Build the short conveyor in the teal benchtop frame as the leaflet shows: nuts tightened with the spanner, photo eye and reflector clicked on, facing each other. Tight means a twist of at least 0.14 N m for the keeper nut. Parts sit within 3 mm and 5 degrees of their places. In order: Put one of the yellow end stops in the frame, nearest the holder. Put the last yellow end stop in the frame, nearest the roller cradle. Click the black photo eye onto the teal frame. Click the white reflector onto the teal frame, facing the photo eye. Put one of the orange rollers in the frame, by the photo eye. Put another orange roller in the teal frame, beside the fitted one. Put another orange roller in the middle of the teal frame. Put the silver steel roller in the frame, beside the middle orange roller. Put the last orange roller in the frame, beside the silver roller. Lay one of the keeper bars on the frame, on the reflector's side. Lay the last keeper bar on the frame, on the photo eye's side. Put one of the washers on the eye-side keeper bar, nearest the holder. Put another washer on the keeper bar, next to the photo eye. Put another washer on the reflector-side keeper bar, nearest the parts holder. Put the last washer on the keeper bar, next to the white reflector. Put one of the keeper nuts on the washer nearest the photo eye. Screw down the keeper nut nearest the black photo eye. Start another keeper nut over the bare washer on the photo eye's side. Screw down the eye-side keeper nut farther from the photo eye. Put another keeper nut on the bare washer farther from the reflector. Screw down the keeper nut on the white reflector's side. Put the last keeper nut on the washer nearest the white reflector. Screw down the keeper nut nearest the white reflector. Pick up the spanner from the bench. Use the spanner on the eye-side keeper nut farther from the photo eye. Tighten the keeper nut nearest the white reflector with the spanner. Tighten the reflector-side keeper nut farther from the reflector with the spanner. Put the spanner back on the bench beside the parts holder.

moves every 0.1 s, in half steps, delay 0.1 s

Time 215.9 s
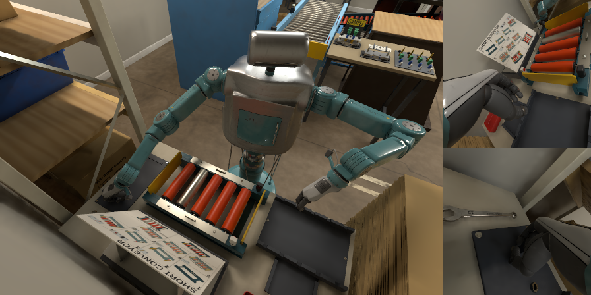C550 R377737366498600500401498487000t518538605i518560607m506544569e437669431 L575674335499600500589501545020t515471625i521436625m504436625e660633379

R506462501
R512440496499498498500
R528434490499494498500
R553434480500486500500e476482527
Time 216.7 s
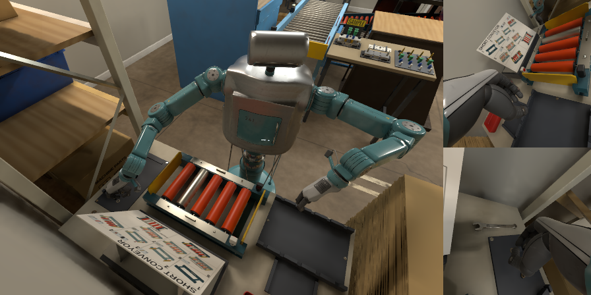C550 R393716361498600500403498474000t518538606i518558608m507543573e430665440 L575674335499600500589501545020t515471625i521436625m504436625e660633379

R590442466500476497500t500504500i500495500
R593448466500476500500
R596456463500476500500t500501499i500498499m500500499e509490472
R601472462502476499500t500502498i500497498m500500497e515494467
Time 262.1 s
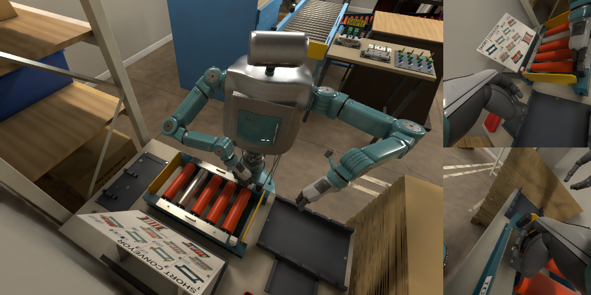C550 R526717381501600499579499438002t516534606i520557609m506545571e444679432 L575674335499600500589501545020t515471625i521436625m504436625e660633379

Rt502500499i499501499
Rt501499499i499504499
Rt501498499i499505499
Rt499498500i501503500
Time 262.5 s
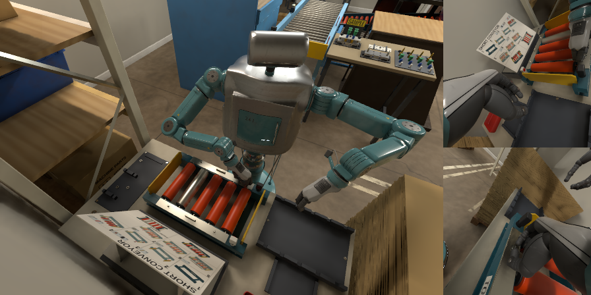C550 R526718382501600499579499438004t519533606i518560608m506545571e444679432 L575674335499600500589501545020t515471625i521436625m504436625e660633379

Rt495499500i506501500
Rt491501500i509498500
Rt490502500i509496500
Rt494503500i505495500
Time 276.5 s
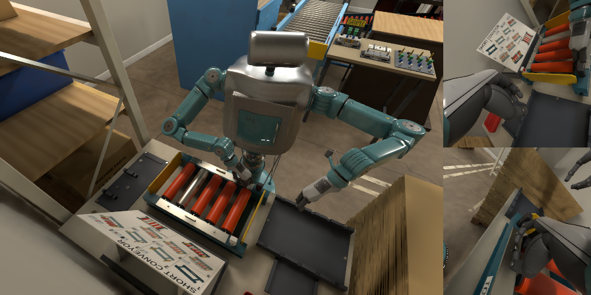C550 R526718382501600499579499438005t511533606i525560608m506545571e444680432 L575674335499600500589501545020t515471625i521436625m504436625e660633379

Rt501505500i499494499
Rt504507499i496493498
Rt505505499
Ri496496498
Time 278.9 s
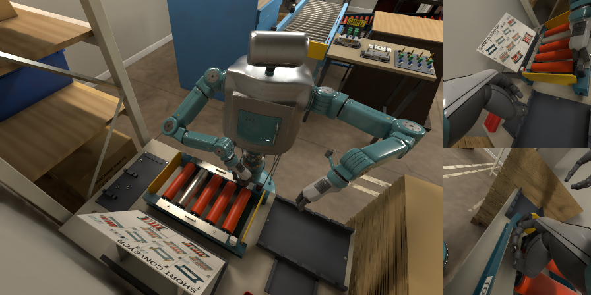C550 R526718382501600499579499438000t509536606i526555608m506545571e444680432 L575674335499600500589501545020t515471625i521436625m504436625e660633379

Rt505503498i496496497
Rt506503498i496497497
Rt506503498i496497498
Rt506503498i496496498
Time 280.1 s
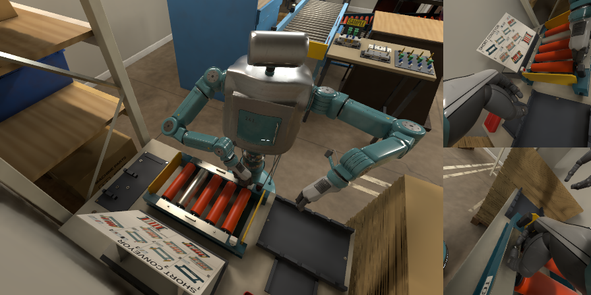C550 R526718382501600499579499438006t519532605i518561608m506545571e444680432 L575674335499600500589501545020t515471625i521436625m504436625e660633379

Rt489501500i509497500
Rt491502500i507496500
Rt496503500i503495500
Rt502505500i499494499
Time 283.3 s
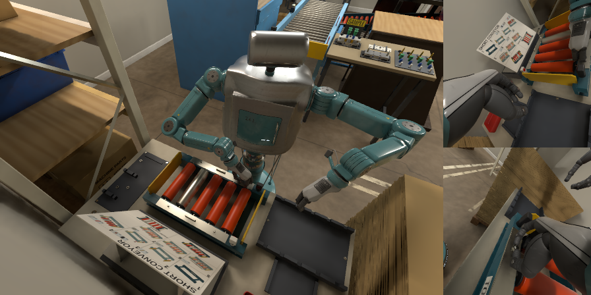C550 R526718382501600499579499438001t514535607i522557609m506545571e444680432 L575674335499600500589501545020t515471625i521436625m504436625e660633379

hold
Rt504505498i499496498
Rt502499500i499502500
Rt502497500i499505500
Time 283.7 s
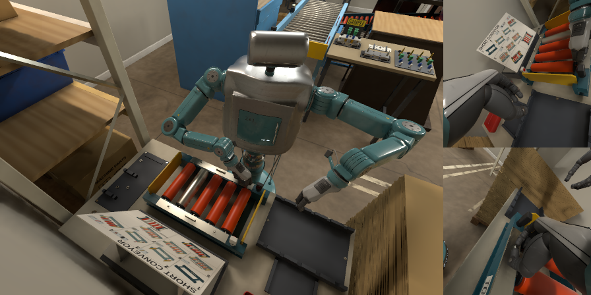C550 R526718381501600499579499438002t518534606i519557608m506545571e444680432 L575674335499600500589501545020t515471625i521436625m504436625e660633379

Rt500498499
Rt496499499i503502499
Rt492501500i508499500
Rt490502500i510497500
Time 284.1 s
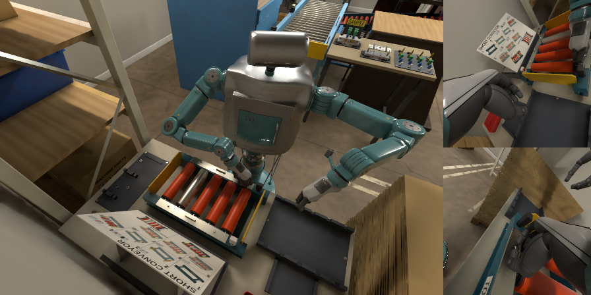C550 R526718382501600499579499438006t517532605i520562608m506545571e444680432 L575674335499600500589501545020t515471625i521436625m504436625e660633379

Rt492502500i507496500
Rt497503500i502495499
Rt502505499i497494498
Rt504507499i495493498
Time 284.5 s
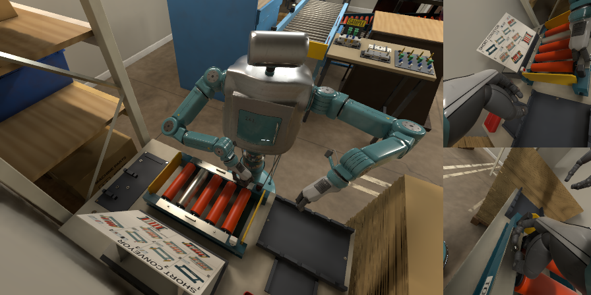C550 R526718382501600499579499438001t508535606i528557608m506545571e444680432 L575674335499600500589501545020t515471625i521436625m504436625e660633379

Rt504505499
Rt505504499
Ri497496498
Rt506503498
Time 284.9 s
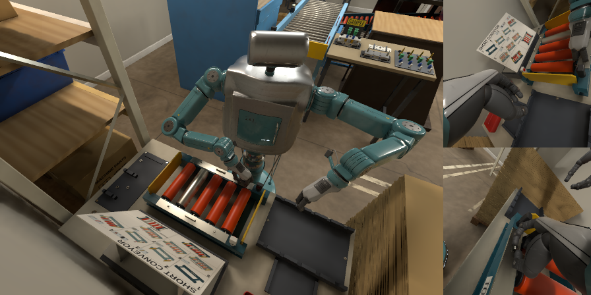C550 R526718381501600499579499438000t510536606i525556609m506545571e444680432 L575674335499600500589501545020t515471625i521436625m504436625e660633379

Rt506503498i496496497
Rt507504497i496496497
Rt506504497i496496497
Rt506504497
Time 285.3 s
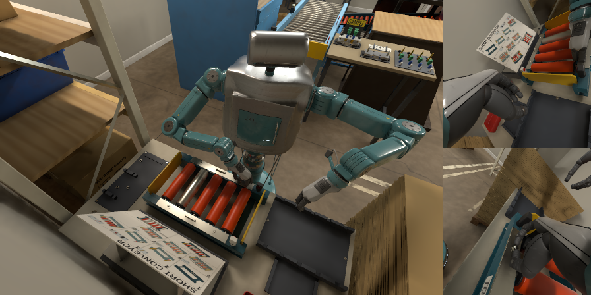C550 R526718381500600499579499438002t515535606i521557609m506545571e444680432 L575674335499600500589501545020t515471625i521436625m504436625e660633379

hold
Rt502499500i499501500
Rt501498500i499504500
Rt501497500
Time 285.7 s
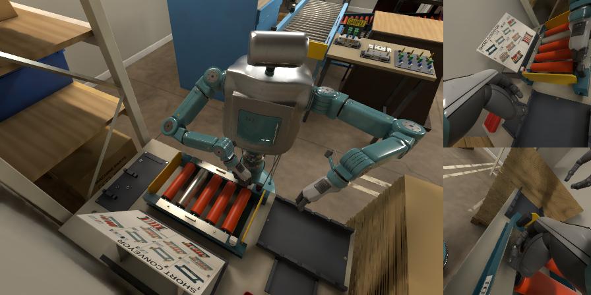C550 R525718381501600499579499438003t519534606i518558609m506545571e444680432 L575674335499600500589501545020t515471625i521436625m504436625e660633379

Rt498498499i502503499
Rt493500500i506501500
Rt490501500i509498499
Rt490502501i508497500
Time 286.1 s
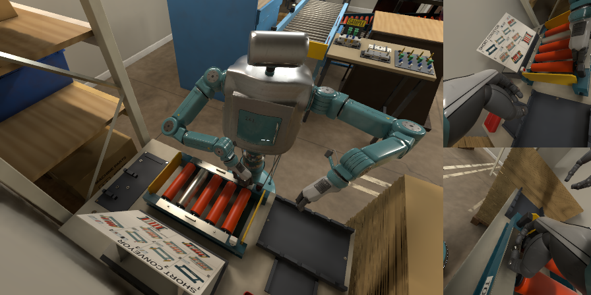C550 R526718382501600499579499438006t515532606i522562608m506545571e444680432 L575674335499600500589501545020t515471625i521436625m504436625e660633379

Rt495503500i504495499
Rt500505499i499494499
Rt504507498i496493498
Rt505505499i496494499
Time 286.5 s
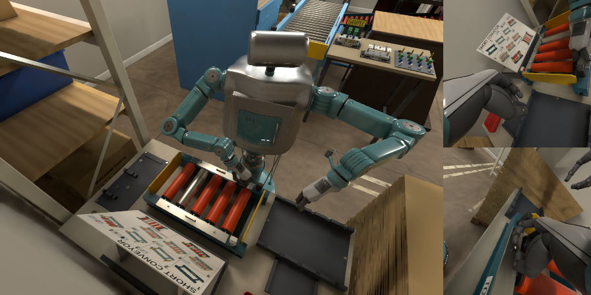C550 R526718382501600499579499438000t509536605i527556607m506545571e444680432 L575674335499600500589501545020t515471625i521436625m504436625e660633379

hold
Rt505503499i497496498
Rt506503498i497496497
Rt507503498i496496497
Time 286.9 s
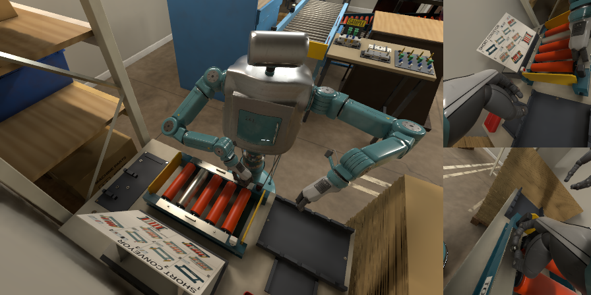C550 R526718381501600499579499438000t510536606i525556609m506545571e444679432 L575674335499600500589501545020t515471625i521436625m504436625e660633379

Rt507503498i496496497
Rt507504498i496496497
Ri497495497
Rt504504498
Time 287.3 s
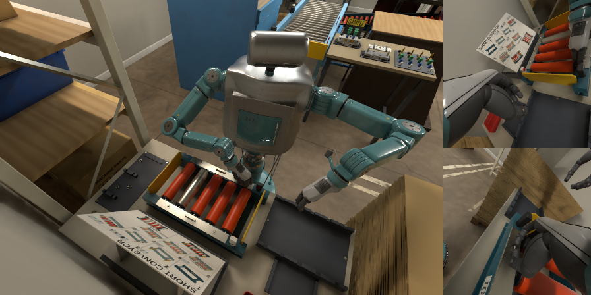C550 R525718381500600499579499438002t516534606i520558609m506545571e444679432 L575674335499600500589501545020t515471625i521436625m504436625e660633379

Rt502500500i499500500
Rt502499499i499503499
Rt502497499i499505499
Rt500498499i500504499
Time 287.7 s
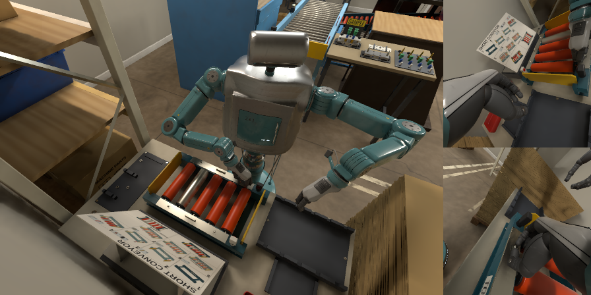C550 R526718382501600499579499438004t518533606i518559608m506545571e444679432 L575674335499600500589501545020t515471625i521436625m504436625e660633379

Rt496499500i505501500
Rt491501500i508498500
Rt490502500i510496500
R500500500t493503500i506496500
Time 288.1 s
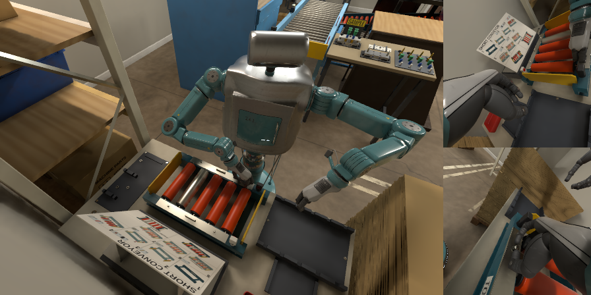C550 R526718382501600499579499438006t513532605i524561608m506545571e444680432 L575674335499600500589501545020t515471625i521436625m504436625e660633379

Rt498504500i501495499
Rt503506500i497493499
Rt504506499i495493498
Rt504504499
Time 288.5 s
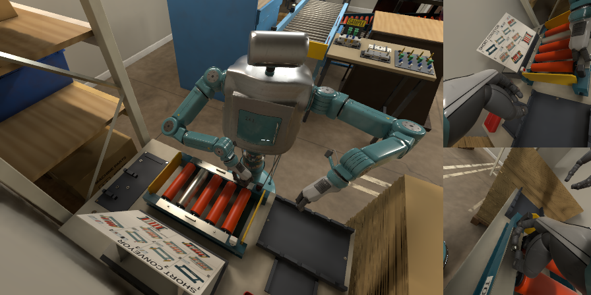C550 R526718382501600499579499438000t509536606i527555608m506545571e444680432 L575674335499600500589501545020t515471625i521436625m504436625e660633379

Rt505504499i496496498
Rt506503498
Rt506503498i496496497
Rt506503498i496496497
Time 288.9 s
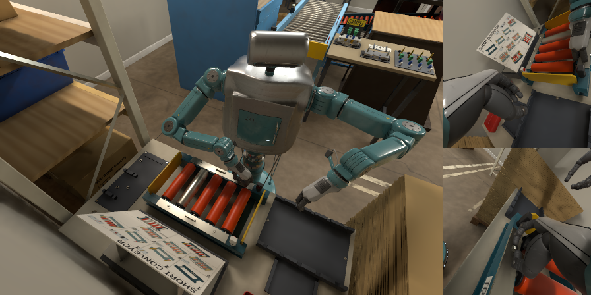C550 R526718382501600499579499438000t512535607i525556609m506545571e444680432 L575674335499600500589501545020t515471625i521436625m504436625e660633379

Rt506504498i496496497
Rt506504497i497496497
Rt505504498
hold
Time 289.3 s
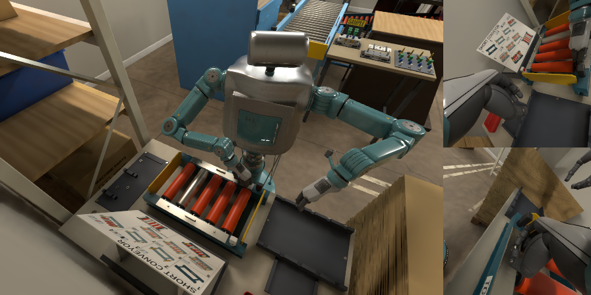C550 R526718382501600499579499438002t517535606i519557609m506545571e444680432 L575674335499600500589501545020t515471625i521436625m504436625e660633379

Rt502499500i499501500
Rt502498499i499504499
Rt501497499
Rt497498500i503503500
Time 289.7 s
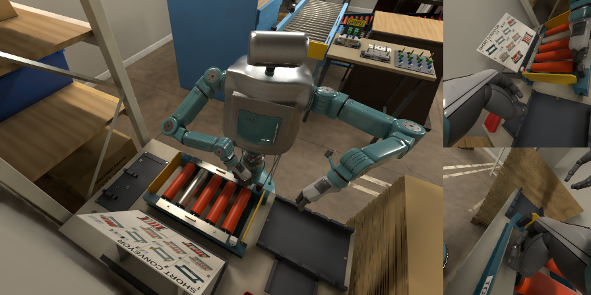C550 R526718382501600499579499438005t519533606i518560608m506545571e444680432 L575674335499600500589501545020t515471625i521436625m504436625e660633379

Rt492500500i507500500
Rt490502500i510498500
Rt491503500i507496500
Rt497503500i503495499
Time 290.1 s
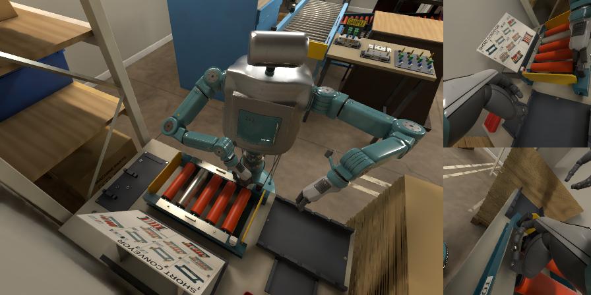C550 R526718382501600499579499438005t511533605i526560608m506545571e444680432 L575674335499600500589501545020t515471625i521436625m504436625e660633379

Rt501505500i498494499
Rt505507499i496493498
Rt505505499
Ri497496498
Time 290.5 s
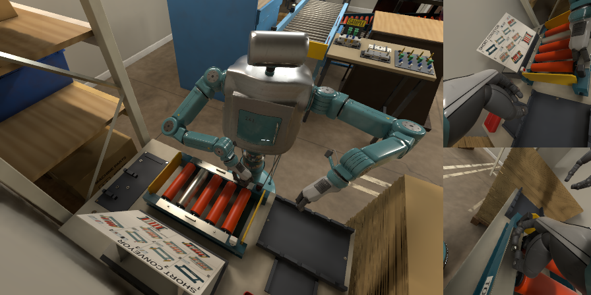C550 R526718382501600499579499438000t509536606i527556608m506545571e444680432 L575674335499600500589501545020t515471625i521436625m504436625e660633379

R500502500t505503498i496496498
Rt506503498
Rt506504498i496496498
Rt506504497i496496497
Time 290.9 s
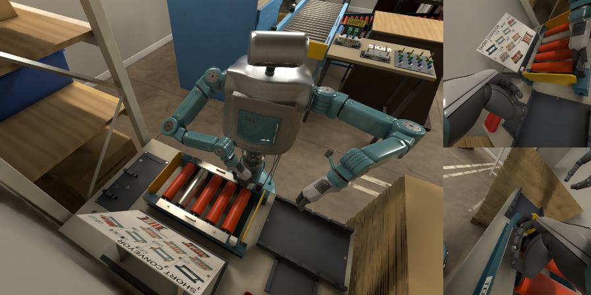C550 R526718381501600499579499438001t512535607i524557609m506545571e444680432 L575674335499600500589501545020t515471625i521436625m504436625e660633379

Rt506504497i496496497
Rt505505497
Rt505505498
Rt502499500i499500500
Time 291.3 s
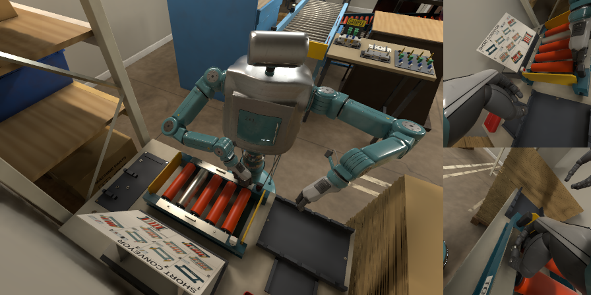C550 R526718382501600499579499438002t517534606i519558609m506545571e444680432 L575674335499600500589501545020t515471625i521436625m504436625e660633379

Rt502498499i499503499
Rt502497499i499505499
Rt499498500i501504500
Rt494500500i505501500
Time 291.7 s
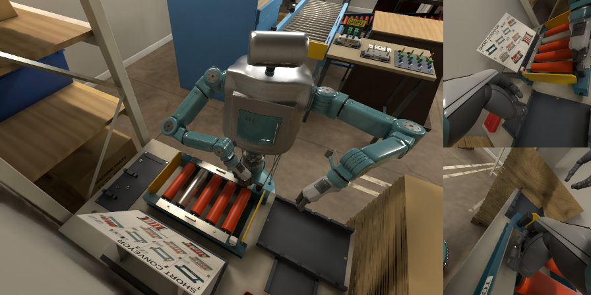C550 R526718382501600499579499438006t520532605i518561608m506545571e444680432 L575674335499600500589501545020t515471625i521436625m504436625e660633379

Rt490501500i509498500
Rt490502500i509496500
Rt494503500i505495499
Rt499505500i499494499
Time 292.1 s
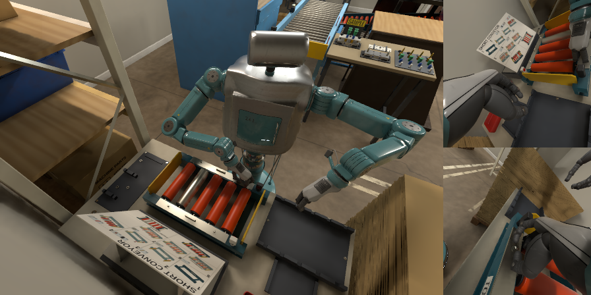C550 R526718382501600499579499438004t509533605i528559608m506545571e444680432 L575674335499600500589501545020t515471625i521436625m504436625e660633379

Rt503507499i496493498
Rt505506499i496494499
Rt505504499
Ri497496498
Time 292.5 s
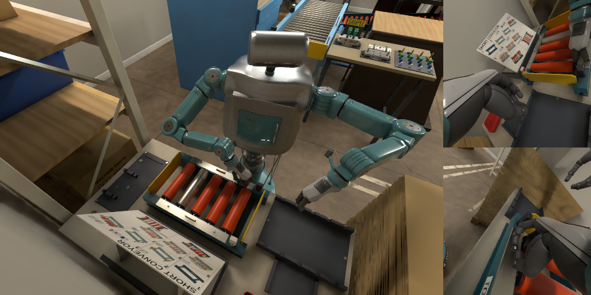C550 R526718382501600499579499438000t509536606i526556608m506545571e444680432 L575674335499600500589501545020t515471625i521436625m504436625e660633379

Rt505503498i496496497
Rt506503498i496496497
Rt507503497i496496497
Rt507504497i496496497
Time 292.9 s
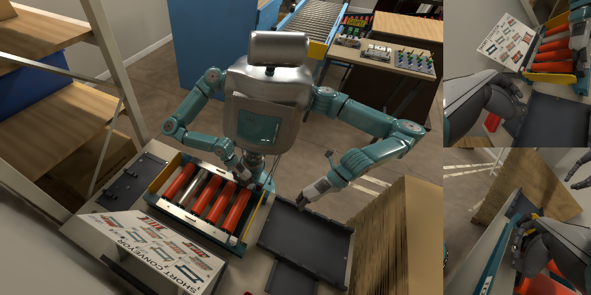C550 R526718381501600499579499438001t512535607i524557609m506545571e444680432 L575674335499600500589501545020t515471625i521436625m504436625e660633379

Rt506504497i496495497
Rt505504498
Ri499495498
Rt502499500i500502500
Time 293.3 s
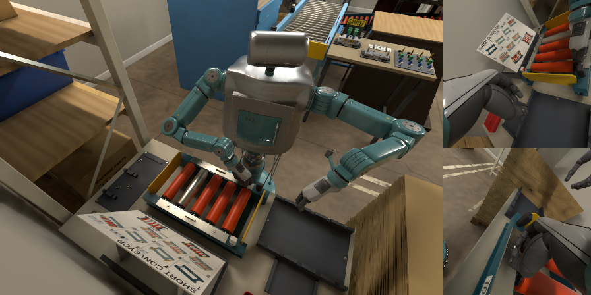C550 R525718381501600499579499438002t518534606i518558608m506545571e444680432 L575674335499600500589501545020t515471625i521436625m504436625e660633379

Rt502498499i500505499
Rt500497499
Rt496498500i504502500
Rt491500500i507499500
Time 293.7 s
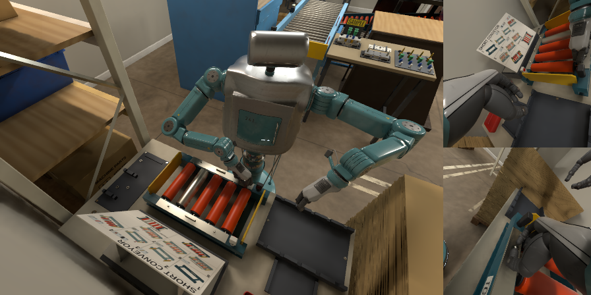C550 R526718382501600499579499438007t519532605i518562608m506545571e444680432 L575674335499600500589501545020t515471625i521436625m504436625e660633379

Rt489502500i509497500
Rt492503500i506496500
Rt497504500i502495499
Rt503506500i498493499
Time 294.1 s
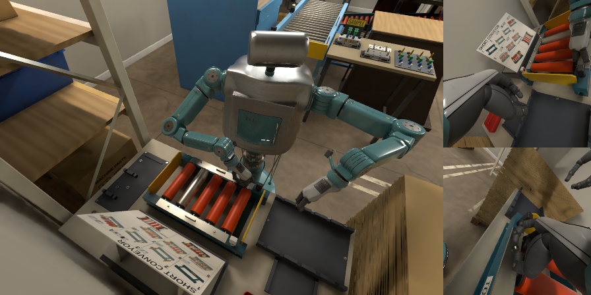C550 R526718382501600499579499438003t508533606i528559608m506545571e444680432 L575674335499600500589501545020t515471625i521436625m504436625e660633379

Rt505507499i496493498
Rt505504499
hold
Rt505503498i496496498
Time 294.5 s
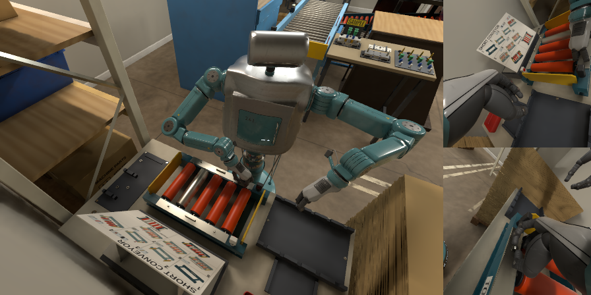C550 R526718382501600499579499438000t510536606i526556608m506545571e444680432 L575674335499600500589501545020t515471625i521436625m504436625e660633379

Rt506503498
Ri495496498
Rt506504497i496496497
Rt506504497i496496497
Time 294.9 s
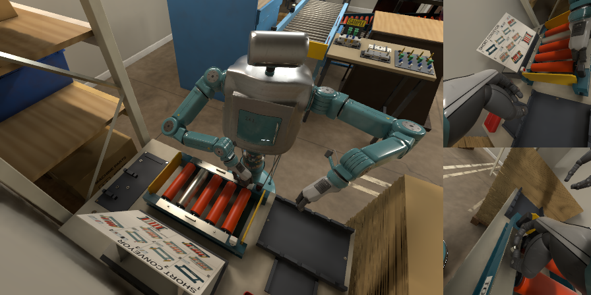C550 R526718381501600499579499438002t514534607i522557609m506545571e444680432 L575674335499600500589501545020t515471625i521436625m504436625e660633379

hold
Rt504504498
Rt502499500i499501500
Rt502498499i499504499
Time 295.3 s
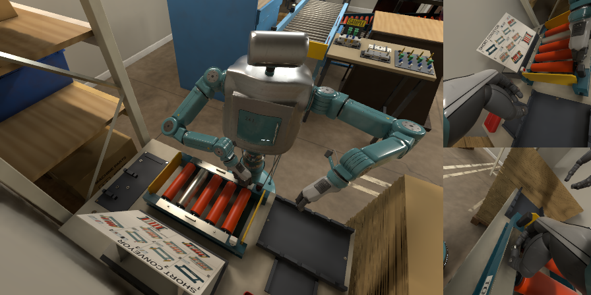C550 R525718381501600499579499438002t518534606i518558609m506545571e444680432 L575674335499600500589501545020t515471625i521436625m504436625e660633379

Rt501497499
Rt498498500i502503500
Rt493500500i506500500
Rt490502501i509498500
